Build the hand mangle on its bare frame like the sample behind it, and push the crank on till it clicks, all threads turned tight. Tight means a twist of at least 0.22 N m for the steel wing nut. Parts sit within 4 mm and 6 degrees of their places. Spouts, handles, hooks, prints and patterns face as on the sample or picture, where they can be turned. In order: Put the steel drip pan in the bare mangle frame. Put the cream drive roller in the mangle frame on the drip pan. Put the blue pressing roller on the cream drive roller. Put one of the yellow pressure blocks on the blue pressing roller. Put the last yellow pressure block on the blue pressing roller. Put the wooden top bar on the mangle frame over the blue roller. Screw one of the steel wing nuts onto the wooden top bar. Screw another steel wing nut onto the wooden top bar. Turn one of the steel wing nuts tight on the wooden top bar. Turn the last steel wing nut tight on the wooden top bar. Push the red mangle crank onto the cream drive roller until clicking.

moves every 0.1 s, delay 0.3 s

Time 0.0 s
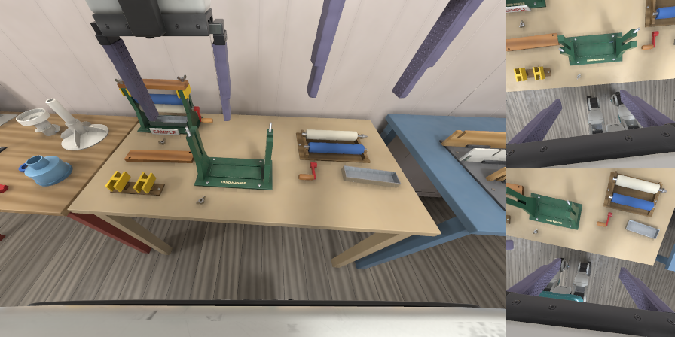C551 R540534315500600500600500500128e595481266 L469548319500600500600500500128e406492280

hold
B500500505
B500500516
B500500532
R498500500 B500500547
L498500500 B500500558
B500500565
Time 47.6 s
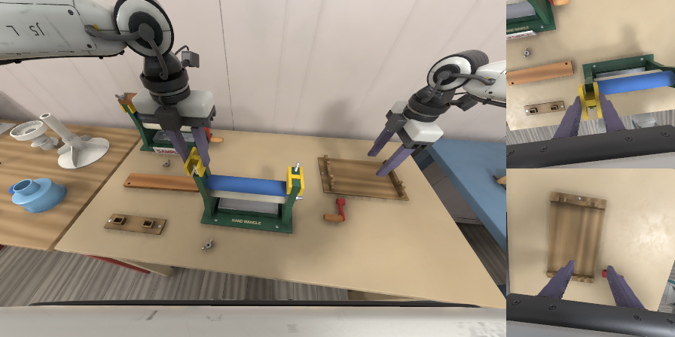C551 R594601335500600500489500401070e624524267 L464583320500600500599500489037e397511286

L500516500
L501512500
L500507500
hold
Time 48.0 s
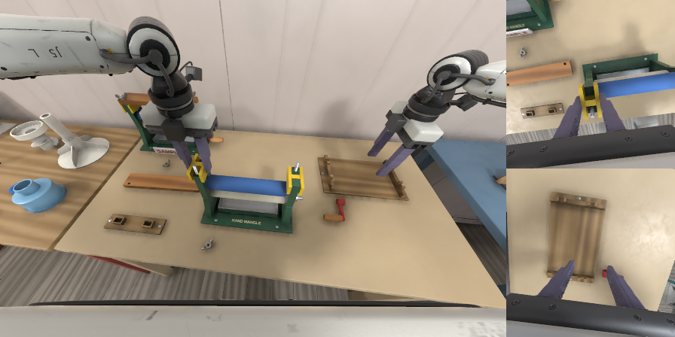C551 R594601335500600500489500401070e624524267 L464590320500600500599500489037e397513287

hold
L500499500500500500521
hold
hold
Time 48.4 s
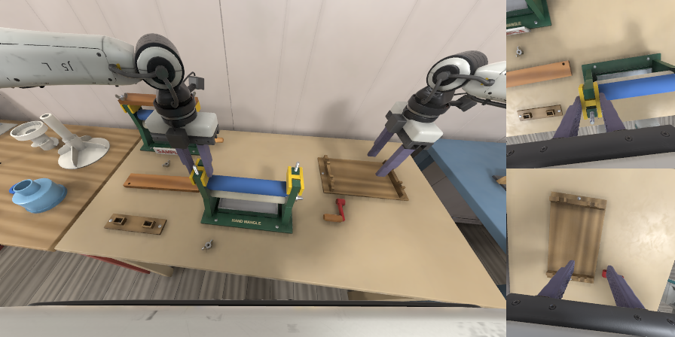C551 R594601335500600500489500401070e624524267 L464592320500600500599500489037e397514287

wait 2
L500498500
L500491500
L499483500500499500500
L496477503500496500500
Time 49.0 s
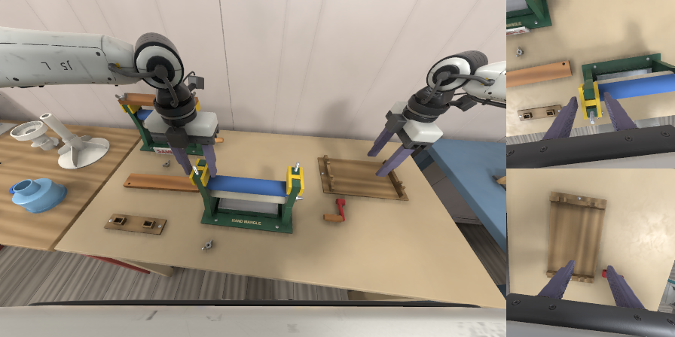C551 R594601335500600500489500401070e624524267 L464592320500600500599500489058e397514287

L491476507500492500519
L481483513500483500500
L471493519500475500500
L465503520500470500500e487501490
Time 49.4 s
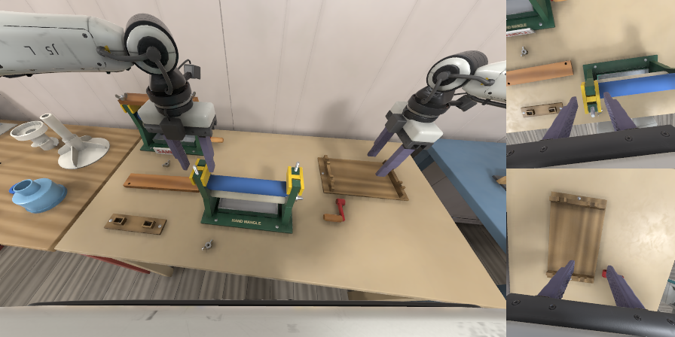C551 R594601335500600500489500401070e624524267 L463584321500600500600500493058e396511285

L463510519500468500500e487502490
L463518517500468501500
L464525515500468501500
L465530513500468500500
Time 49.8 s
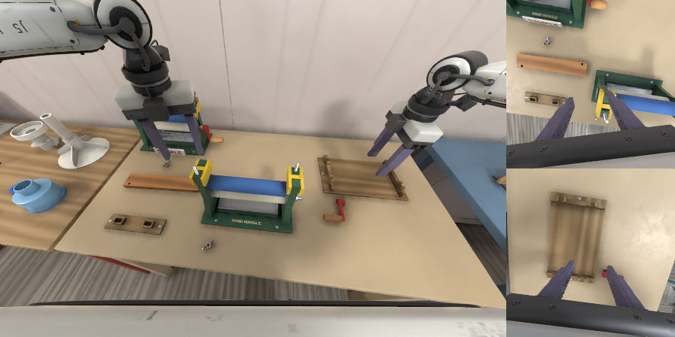C551 R594601335500600500489500401070e624524267 L450582328500600500595500531077e390511281

L465532512501468500500
L465533512501468501500
L465534512500468500500
L466534511500469500500
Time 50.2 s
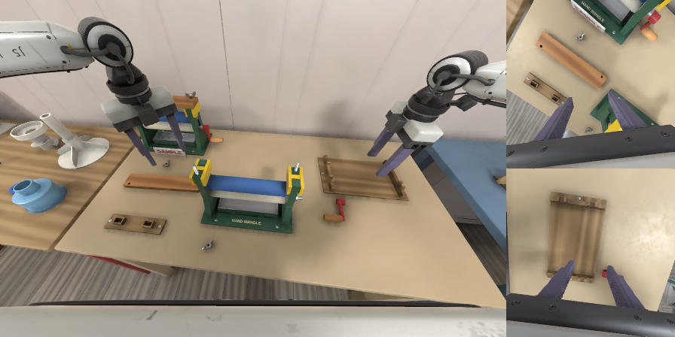C551 R594601335500600500489500401070e624524267 L434593335500600499569500573077e385517278

L468532510501471501500e495510497
L475524508501477501500
L483516506501484500500
L491508503500492500500
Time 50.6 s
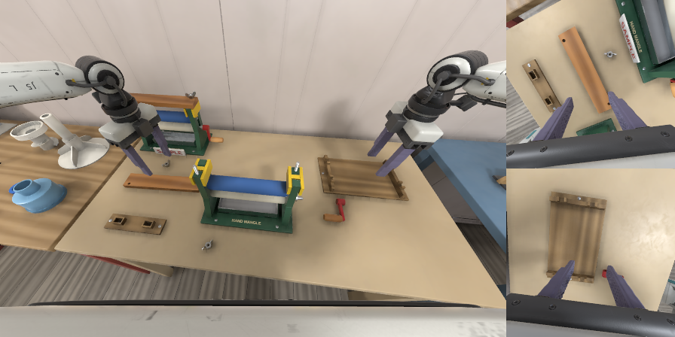C551 R594601335500600500489500401070e624524267 L419608340500600499527501596077e382524277

hold
hold
L501500500
hold
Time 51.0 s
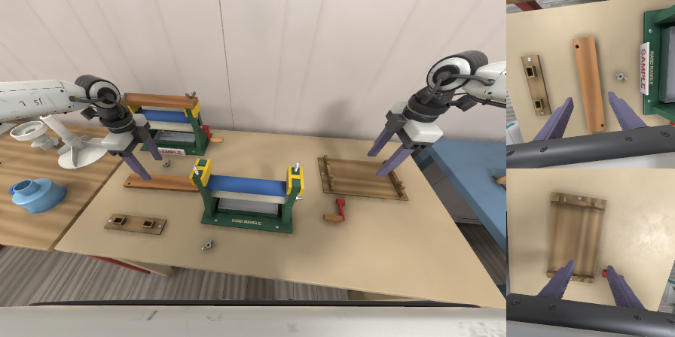C551 R594601335500600500489500401070e624524267 L412615342500600499507501600077e382526277

hold
L500507500
L500515500
L500525500
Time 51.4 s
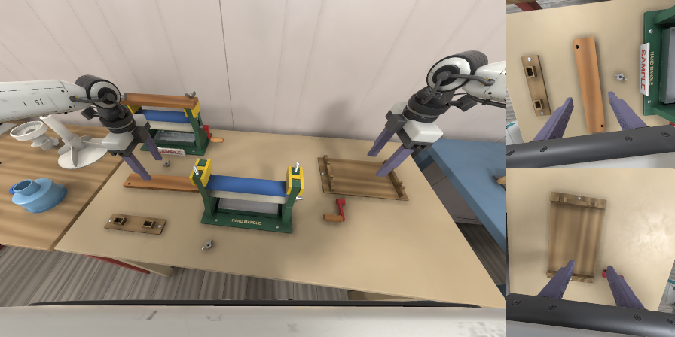C551 R594601335500600500489500401070e624524267 L412615342500600500507500600077e382525277

L501532500
L501534500
L500532501501500500500
L500526500
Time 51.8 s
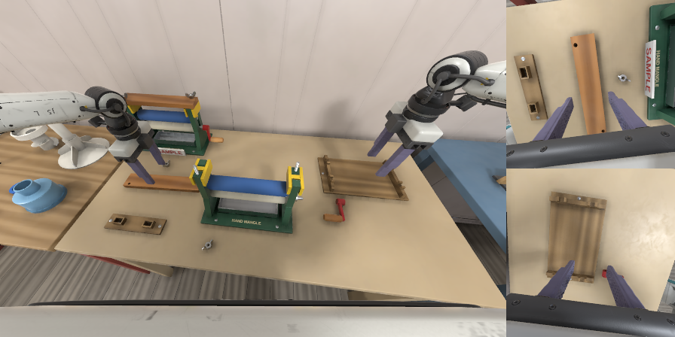C551 R594601335500600500489500401070e624524267 L413625342500600499507501600077e383530279

L500518500501500500460
L500510500500500500460
L500504500500500500460
hold
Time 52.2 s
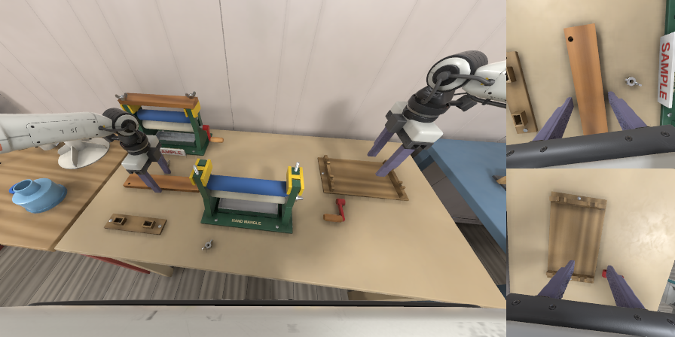C551 R594601335500600500489500401070e624524267 L413636342500600500507500600077e384535281

hold
L500500500500500500460
L500500500500500500490
L500500500500500500490
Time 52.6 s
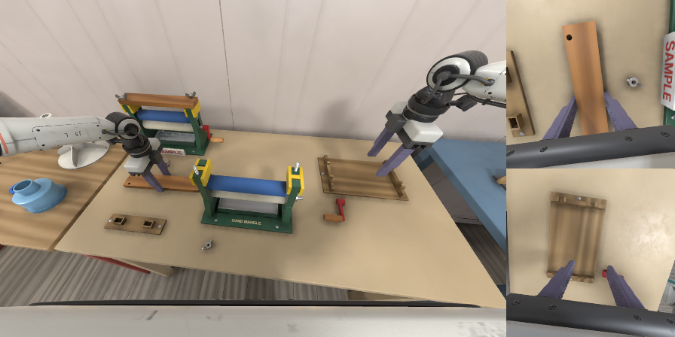C551 R594601335500600500489500401070e624524267 L413637342500600500507500600057e384536281

L500500500500500500490
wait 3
L500490500e500493500
L503479501e498487497
L515469503e502485501
L527463504e507483505
L536459506500501500500e512481509
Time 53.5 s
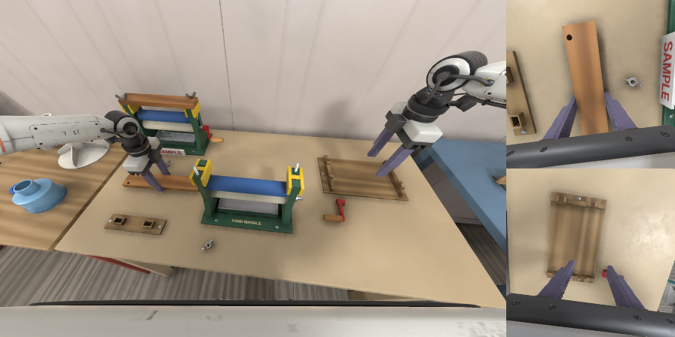C551 R594601335500600500489500401070e624524267 L413633342500600500507500600057e384533280

L539460505e515483511
L540461505e518482512
L539461504e520481512
L540461503
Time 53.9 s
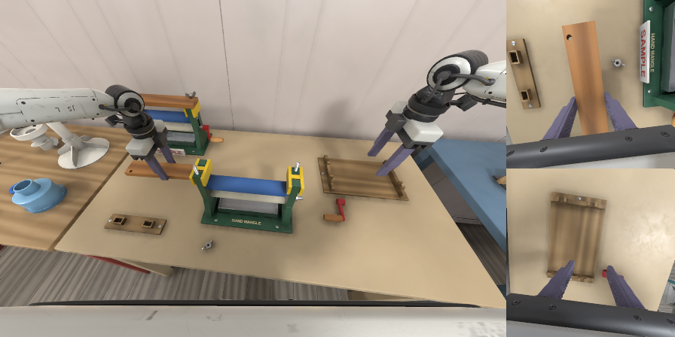C551 R594601335500600500489500401070e624524267 L427616344500600501508499600057e389525284

L540461502500501500500
L540462500
L541463497
L542464492
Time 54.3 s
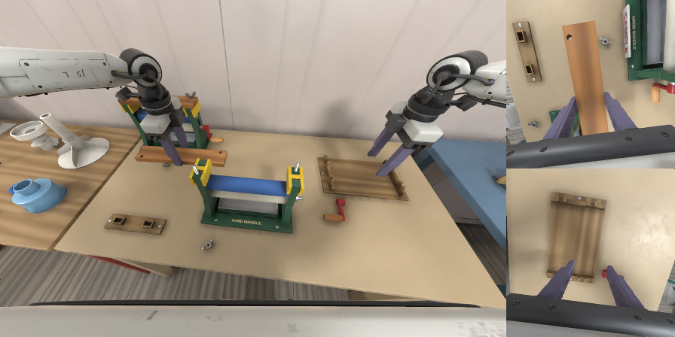C551 R594601335500600500489500401070e624524267 L445599345500600500509500600057e398517289

L542466487
L541471480500501500500e521480502
L541476473e519481500
L541482468499501499500e517485500
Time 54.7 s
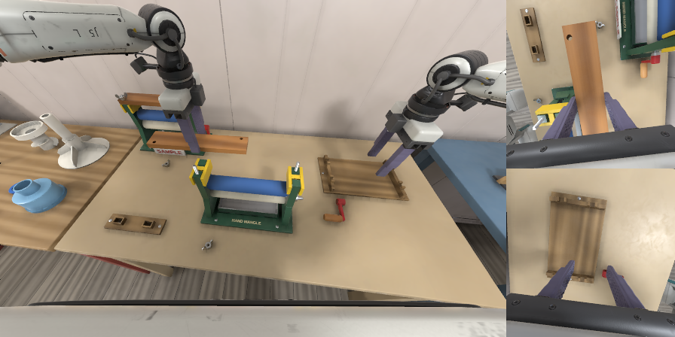C551 R594601335500600500489500401070e624524267 L463583342499600501509500600057e408510292

L541488465499501499500e518487500
L540492464
L538495465
L529497473
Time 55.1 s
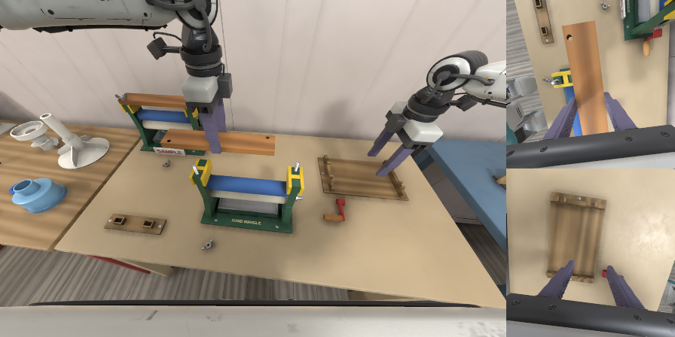C551 R594601335500600500489500401070e624524267 L481575329500600500510500599057e416502292

L520499482
L510500491
hold
hold
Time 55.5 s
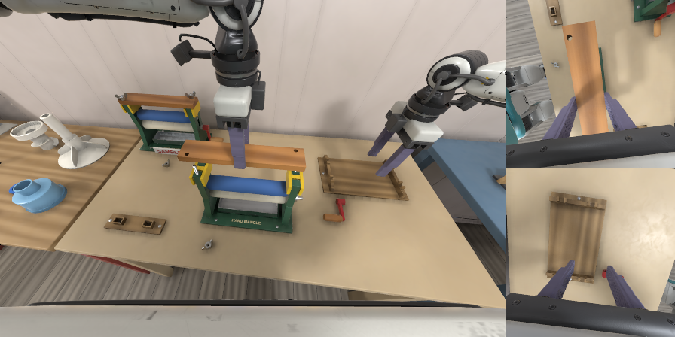C551 R594601335500600500489500401070e624524267 L494574317500600500510500599057e424499292

hold
L500505501
L499511501500501500500
L499512500
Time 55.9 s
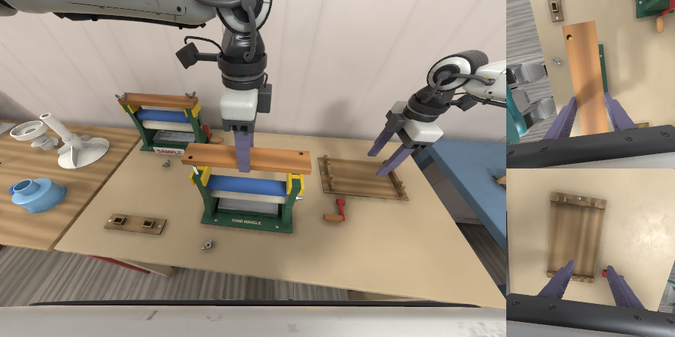C551 R594601335500600500489500401070e624524267 L495574316500600500510500599057e424499292

L500510500
L500512500
L500515500
L500515500
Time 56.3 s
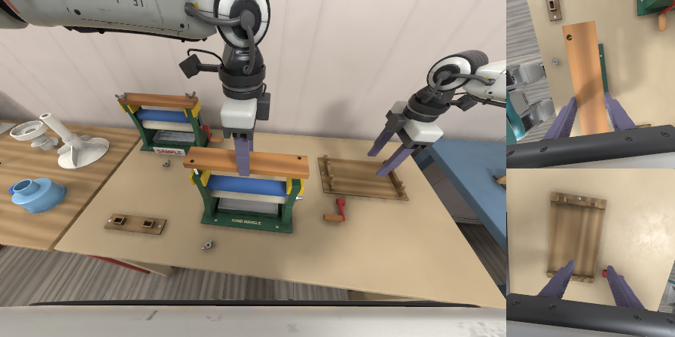C551 R594601335500600500489500401070e624524267 L495579317500600500511500599057e424501293

L500512500
L500506500
hold
L500500500
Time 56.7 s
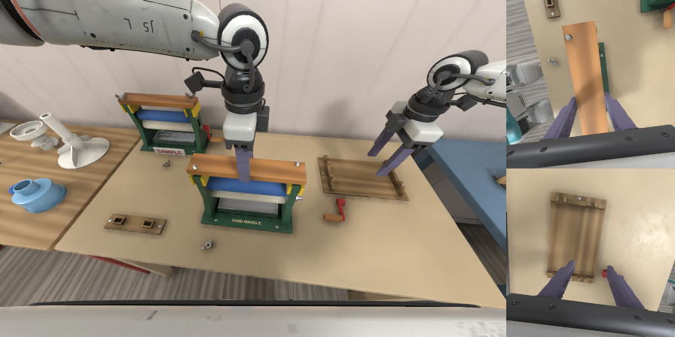C551 R594601335500600500489500401070e624524267 L495585317500600500511500599057e424504295

hold
R499500499500500500476 L500501500500500500519
R493501494500498500500 L500500500
R486502488500496500500
R475503479500494500500
R467504471500493500500e504497493
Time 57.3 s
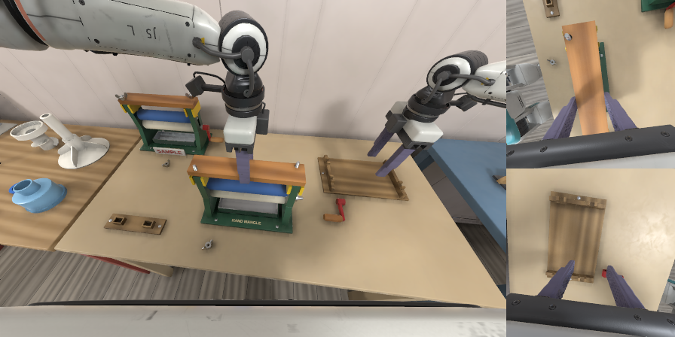C551 R593601334500600500490500401070e624524266 L495586317500600500511500599057e424504295

R462505467500492501500e502498496 L500499500
R461505466500491501500e500499499 L500498500
R461505465499491500500e498498503 L500492500
R460505466499491500500e496498507 L500484501
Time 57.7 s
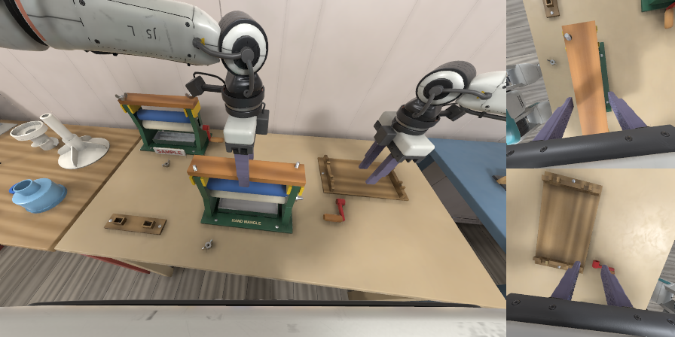C551 R580603323500600501500501400046e626524264 L495586317500600500511500599076e424504295

R459505466499490501500e493498511 L495479507500498500500
R459505467499490501500e488496516 L489480515500496500470
R458505468500491501500 L479487526500494500500
R457506469500491501500 L469495535500492500500e486502497
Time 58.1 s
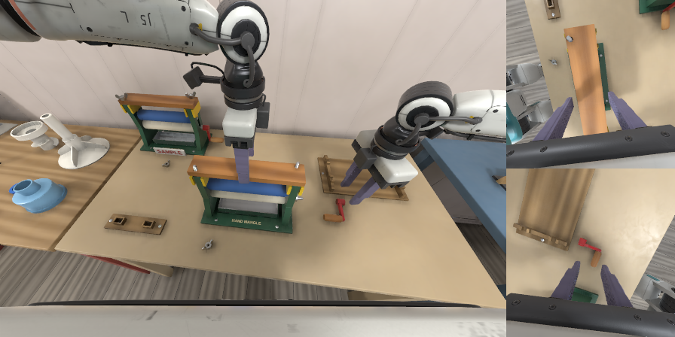C551 R562605307501600500515500401046e624523267 L494580318500600500510500599076e424502294

R455506472499491500500 L463501537500490500500
R454506476499491500500 L460505535500489500500
R452506480499491501500 L458512532500489501500
R450507485500490501500e453497534 L458517528501490501500
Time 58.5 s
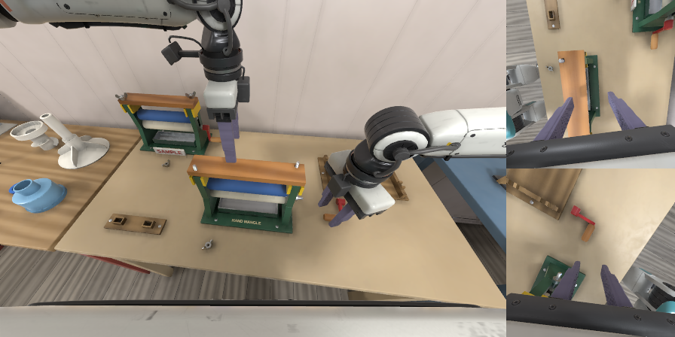C551 R543607294501600501528500404046e614521278 L482576331500600500498500600053e418503292

R449508490500490501500 L458522524501490500500
R448508495500491501500 L457524522501489500500
R448509497500491501500 L457527519500489500500
R448510499500491501500 L458528517500490500500
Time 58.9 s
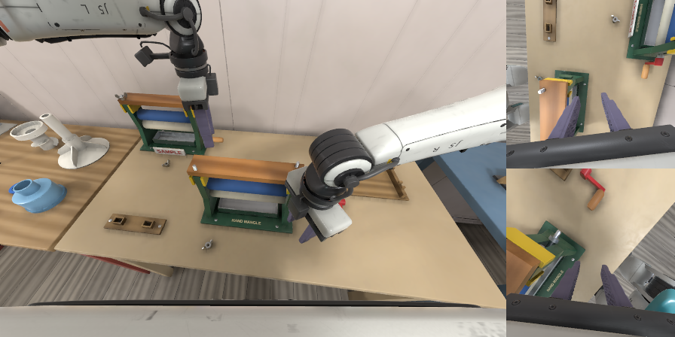C551 R522610287501600500542500409046e593520294 L464583344500600500483500598046e409508292

R448510501500491501500 L458529516501490501500e486513497
R448510501500491501500 L458529517501489501500e489513498
R449510500500490501500 L459529516500489500500e490517499
R449511499500490501500 L458530515500490500500e491518499
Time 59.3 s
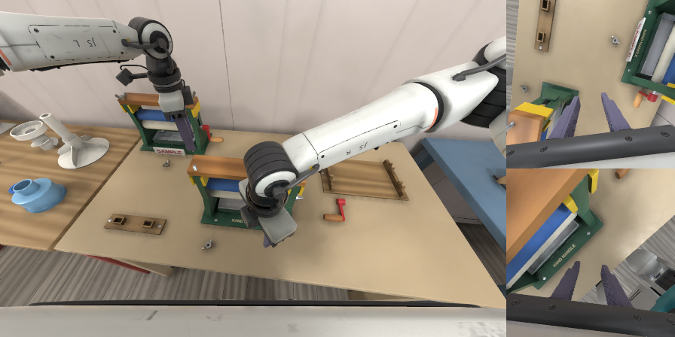C551 R499615286501600500554500416046e569524301 L445595351500600500467501594046e402515291

R450511498501490501500 L458530516501490500500
R454509498501491501500 L459530516501489500500
R464507498500493501500 L460529515500490501500
R476505499500495500500 L462527514501491501500
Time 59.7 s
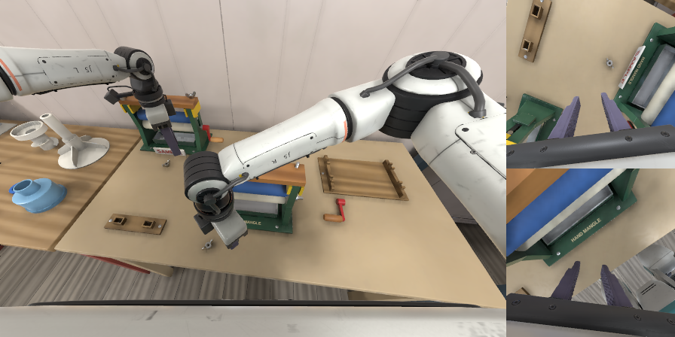C551 R476620285500600500566500425046e546530302 L426609358501600500452501588046e399524291

R489503500 L471521511501493500500
R497501501501499501500 L480514508501495500500
R500500501 L491506504500497501500
L498501501500499501500
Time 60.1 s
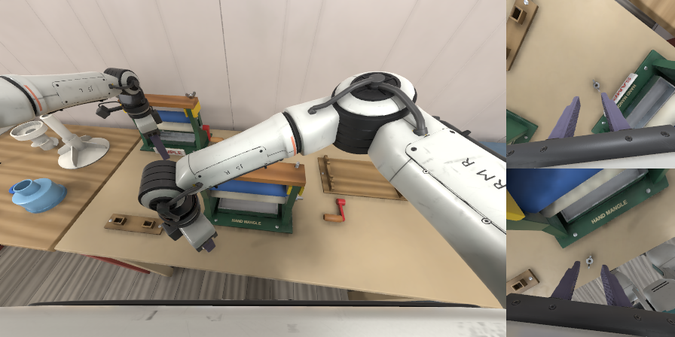C551 R465622284501600500571499430046e535533299 L410620364501600500440501580046e400533292

hold
hold
R500507500 L500508501
R501516500 L500516501
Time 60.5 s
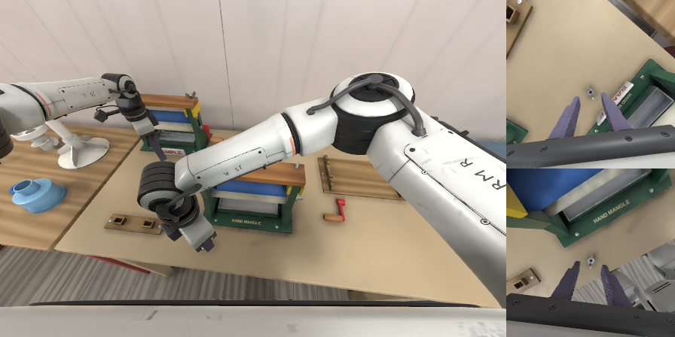C551 R465622285500600500572500430046e536533299 L408622365500600500438500579046e401535293

R500524500 L500525500
R500528500 L500528500
R500526500 L500526499
R500519500500500500460 L500519500501500500460
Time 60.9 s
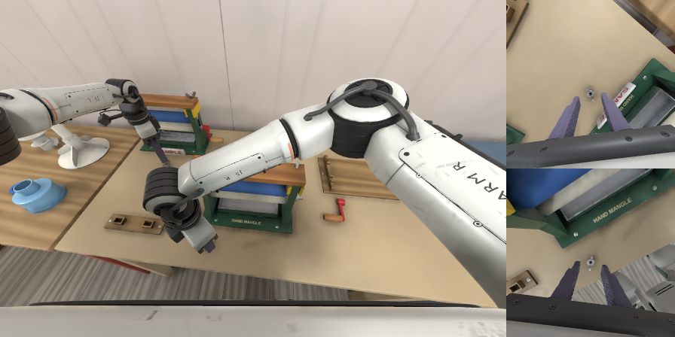C551 R465628285500600500572500430046e535537299 L408628365500600500438500579046e402538294

R500510500500500500460 L500511500501500500460
R500504500500500500460 L500504500500500500460
L500501500
L500500500500500500460
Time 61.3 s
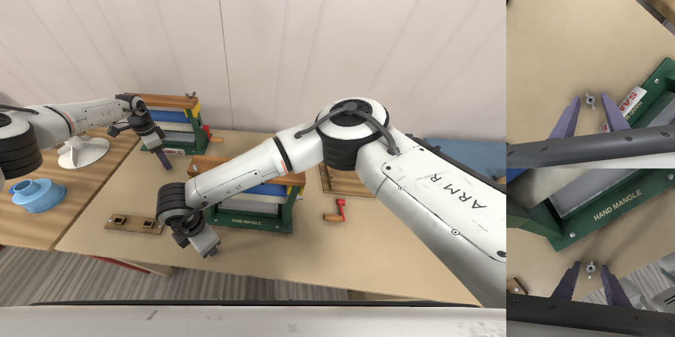C551 R465637285500600500572500430046e534542298 L408637365500600500438500579046e404543294

R500500500500500500473
hold
hold
hold
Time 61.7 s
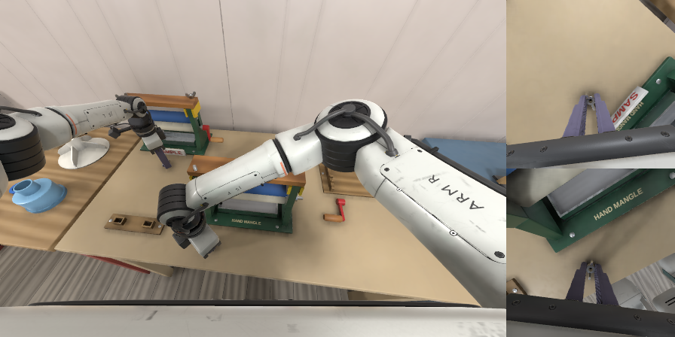C551 R465637285500600500572500430018e534542298 L408637365500600500439500579017e404544294

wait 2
R500491500 L500491500
R502480501500499500500 L501481498500498500500
R511470505500495500500 L507471488500493500500
R521463509500492500500e512488505 L515466477500487500500e474464485
R527459511500489500500 L521463471499481500500
